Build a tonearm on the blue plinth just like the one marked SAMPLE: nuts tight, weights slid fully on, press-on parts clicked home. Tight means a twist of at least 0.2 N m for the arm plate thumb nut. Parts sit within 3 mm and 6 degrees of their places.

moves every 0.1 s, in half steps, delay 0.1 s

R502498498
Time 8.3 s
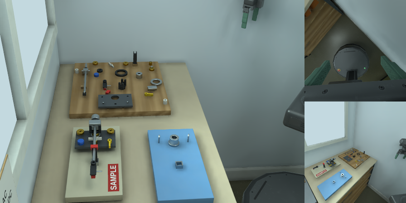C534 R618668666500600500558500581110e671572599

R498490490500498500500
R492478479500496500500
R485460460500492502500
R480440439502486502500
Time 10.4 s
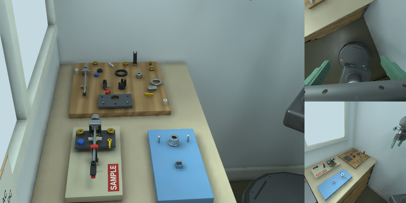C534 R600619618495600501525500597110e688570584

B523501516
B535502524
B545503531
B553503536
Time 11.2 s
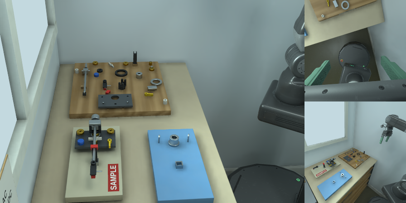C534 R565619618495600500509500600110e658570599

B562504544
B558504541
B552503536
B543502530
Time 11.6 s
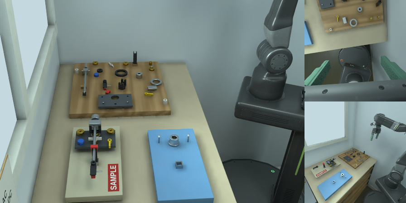C534 R537620613495600499496500600110e631570607

B533501523
B522501515
B511501508
hold
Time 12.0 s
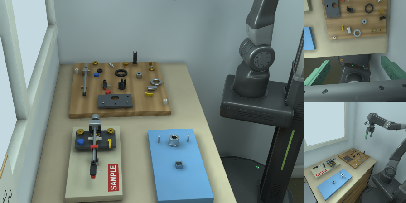C534 R521620609495600499489500599110e617570610

hold
hold
hold
hold
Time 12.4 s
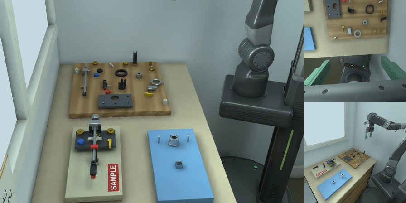C534 R521619608495600499488500599110e616570609

hold
R491516506500498500462
R477536512500496500500
R459560518500494498500
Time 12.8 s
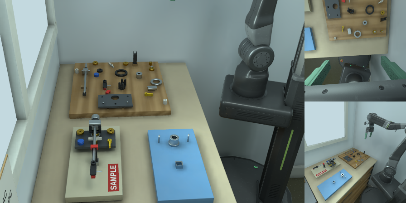C534 R519622609495600499487500599110e613570609

R446578523500492498500
R437592528500492498500
R437596530500490498500
R437598530500490500500
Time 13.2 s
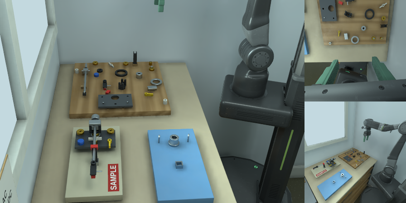C534 R507640614497600499481501598072e598571608

R437598530500490500500
R436598532502490500500
R434596531502490500500
R435596529502490500500
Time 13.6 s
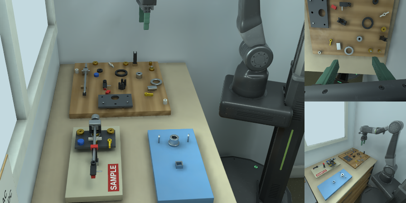C534 R495658620498600499475501597072e584574608

R435596529500490500500
R437598530500490500500
R441600528502490500500
R452604523502492500500
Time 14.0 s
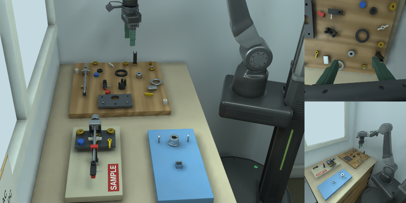C534 R480680627500600499468501595072e563583610

R466610515
R480610508500498500500
R493602503
R500576500
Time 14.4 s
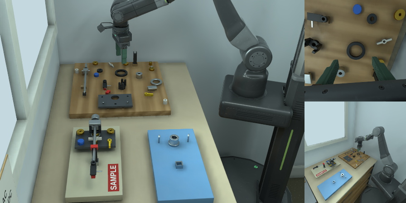C534 R472704630501600500464501593072e547594612

R502548500
R502522500
hold
hold
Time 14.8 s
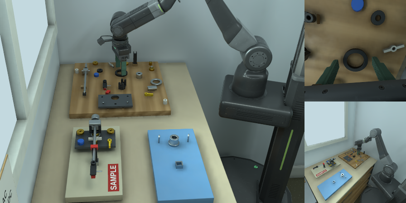C534 R472716630500600500464500593072e541599612

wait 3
R504496499
hold
R502498500
hold
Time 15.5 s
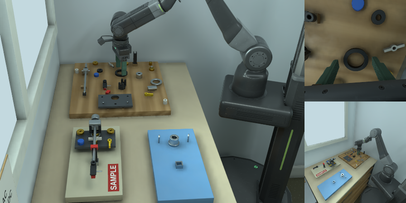C534 R472716630500600500464500593072e542599612

hold
R504506501
R504514503
R502516502
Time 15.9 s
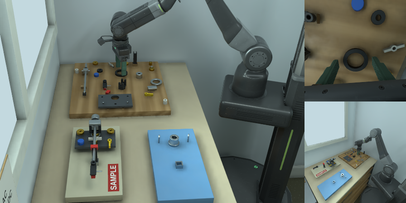C534 R472717630500600500464500593072e541599612

R502512500
R502506500
hold
hold
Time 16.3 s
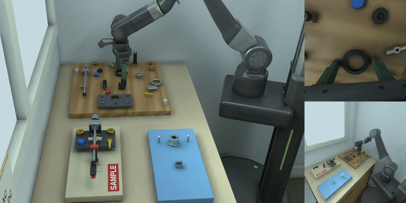C534 R472720631500600500464500593072e540600612

R502498500500498500460
R502498500500498500460
R502498500502500500460
R502498500502502500460
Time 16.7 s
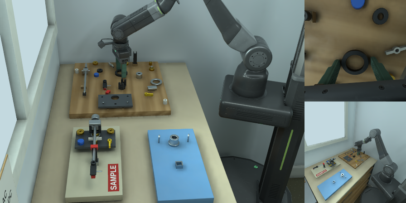C534 R472720631500600500463500593056e540600612

R502498498500500500490
R502498500500500500490
R502498500500500502490
hold
hold
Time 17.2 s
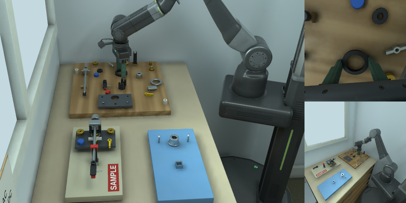C534 R472720631500600500463500593055e540600612

hold
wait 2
R502478498
R506456491
R514440470500498500500
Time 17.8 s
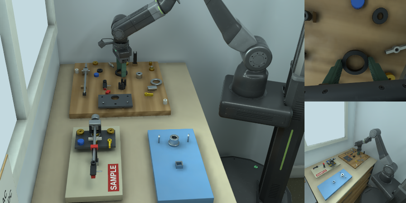C534 R472718631500600500463500593055e541599612

R528438445500496498500
R540458416500496498500
R549482394500494500500
R551496386500492500500
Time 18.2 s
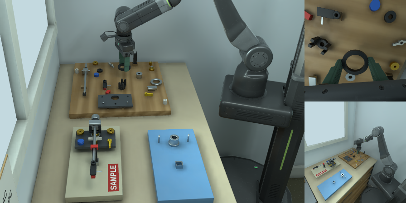C534 R479706616500600501461499592055e552590603

R553496386498492500500
R553498386498494500500
R555498387498494500500
R553498386498494500500
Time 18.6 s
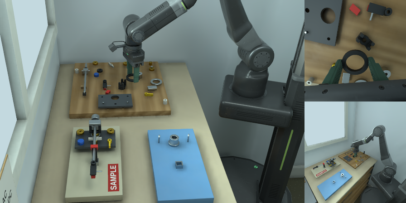C534 R488706594500600501457499590055e559587595

R553498386498494500500
R555498387500492500500
R553496386500492500500
R553498386498494500500
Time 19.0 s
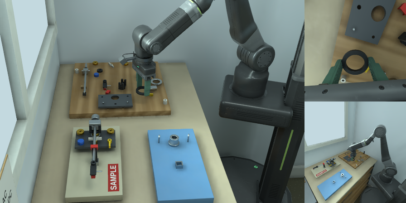C534 R499706569500600501452499588055e566585584

R553498386498494500500
R553498386498494500500
R553498386498494500500
R553498386498492500500
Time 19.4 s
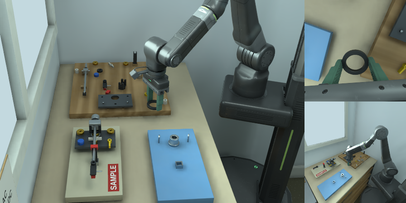C534 R511706544500600501448499585055e573585574

R552498388500492500500
R549498392500494500500
R545498401498494500500
R534498427
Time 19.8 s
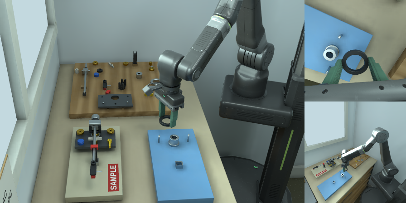C534 R523706516500600501443499582055e579589560

R522498454498498500500
R509498477
hold
hold
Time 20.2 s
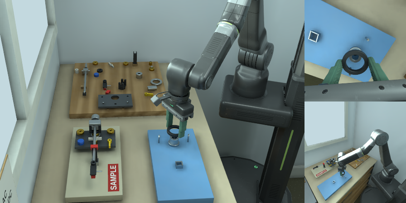C534 R527705507500600500442499581055e580590557

hold
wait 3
R501500504
hold
hold
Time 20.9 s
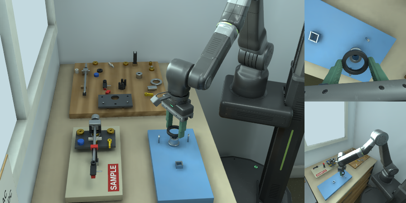C534 R527706507500600500442500581055e580590557

hold
R500516502
R500536502
R500546500
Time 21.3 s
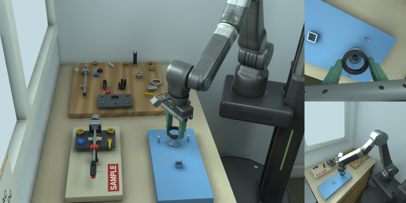C534 R526710507500600500442500581055e579592555

R502542500
R502530502
R502518502
R500514502
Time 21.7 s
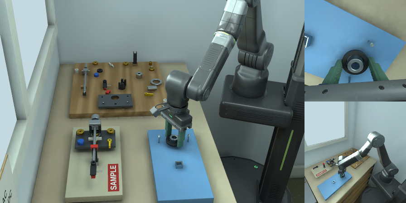C534 R526716507500600500442500581055e577594553

R502512502
R502506502
hold
R500500500
hold
R500500500500500500513
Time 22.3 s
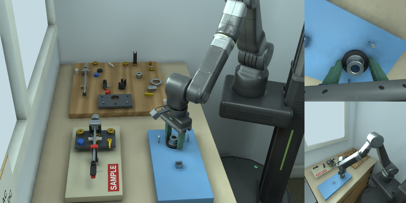C534 R527719507500600500442500581055e576595551

hold
hold
R502500502
R502496502
R501476504
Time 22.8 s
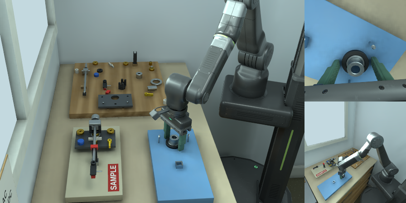C534 R527719507500600500442500581068e576595551

R500454510
R495438532
R492438560500498500497
R488460594
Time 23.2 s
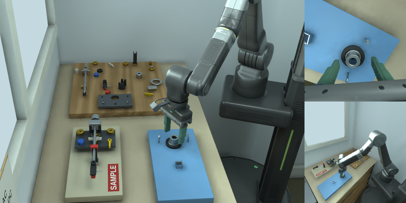C534 R526710510500600500442500581068e579591557

R485488618
R481504629
R481508631
R483508629
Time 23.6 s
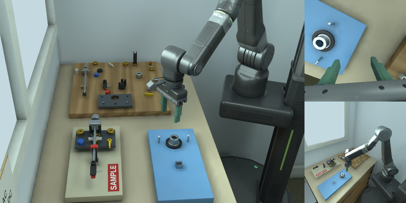C534 R523706533500600500441500581065e579584570

R483508629
R483508629
R483508629
R483508629
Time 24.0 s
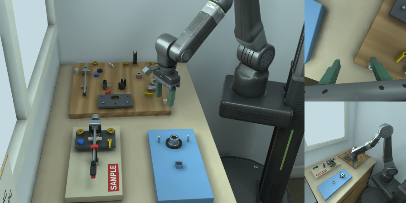C534 R519708561500600500441500581065e577580583

R483508631
R483510631
R483510629
R483510619
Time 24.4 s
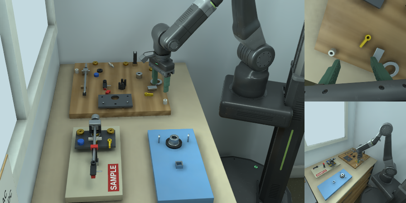C534 R515710589500600500441500581065e574579594

R484512603500498500500
R490522567
R495530534502500500500
R499520512
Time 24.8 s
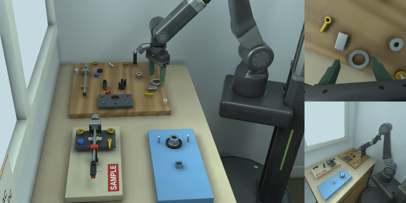C534 R512713611500600499440501580065e568581603

R502506502
hold
hold
hold
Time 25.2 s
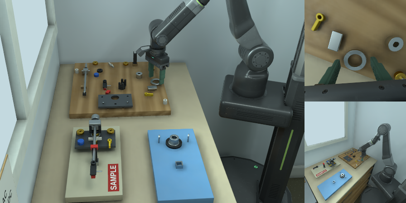C534 R512716612500600500441500580065e565582603

hold
hold
R502500498
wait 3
R502506502
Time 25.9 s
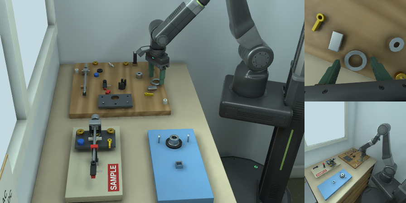C534 R512716612500600500441500580065e565582602

R502514502
R502514502
R502512500
hold
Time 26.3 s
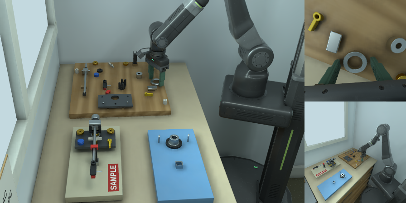C534 R512719612500600500441500580065e563583602

hold
R502498500500500500460
R502498500500500500460
R502500500500500500460
hold
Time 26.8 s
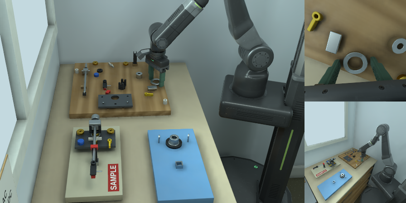C534 R512719612500600500441500580065e563584602

R502500500500500500490
R502500500500500500490
R502500500500500500490
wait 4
R502480498
R502460490
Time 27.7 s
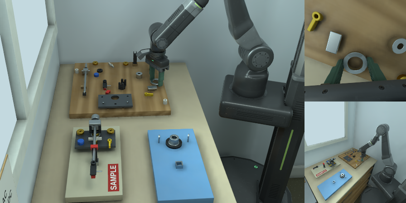C534 R512719612500600500441500580050e563584602

R507450465
R512456435
R516470405
R518484385
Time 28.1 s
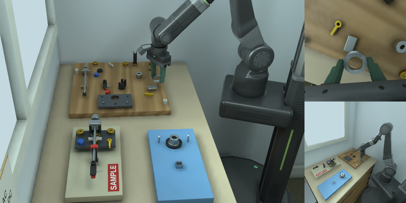C534 R514710602500600500441500581050e571580600

R517492379
R517494379498502500500
R519494379
R519492379
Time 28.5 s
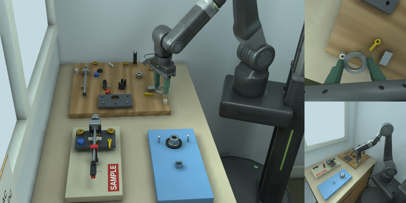C534 R517708575500600501441500581050e576579590

R519492379
R517492379
R517494379
R517494379
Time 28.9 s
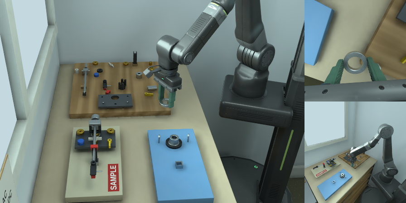C534 R521706549500600501441500581050e578581579

R517492379
R517492381498502502500
R516494385
R516494395
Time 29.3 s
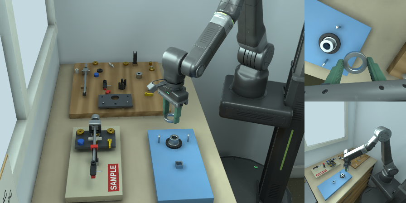C534 R524705523500600500442500581050e580585567

R512494423
R508496451
R503498478
R501498494500500500500
